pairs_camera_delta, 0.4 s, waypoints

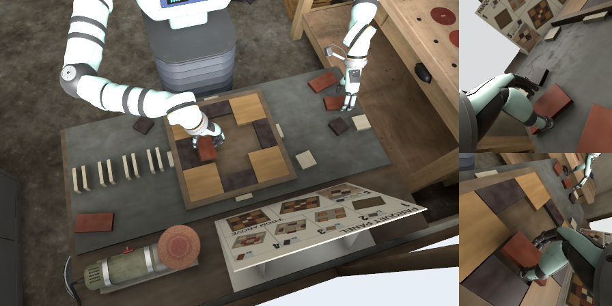R -70 -27 885, -24 57 79, 92 -12 37, 45, tips 12 8 104, 20 66 105, 6 66 105. L 372 -179 985, -3 41 91, -12 -91 41, 61, tips 13 -2 105, 20 -75 105, 6 -75 105. Base. Camera 861, 3 -41 -91

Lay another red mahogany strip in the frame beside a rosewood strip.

R: position x=-1 y=+3 z=+9 rotation rx=-0.7 ry=+0.3 rz=-0.5 grip=-15 thumb thumb_x=+2 thumb_y=+11 thumb_z=-1 index index_x=-1 index_y=-6 index_z=-1 middle middle_x=+0 middle_y=-5 middle_z=-1 | L: position x=+1 y=+7 z=+19 grip=-14 thumb thumb_x=+0 thumb_y=-6 thumb_z=+0 index index_x=+0 index_y=+9 index_z=+0 middle middle_x=+0 middle_y=+8 middle_z=+0 | base forward=+0 left=+0 turn_left=+0.0
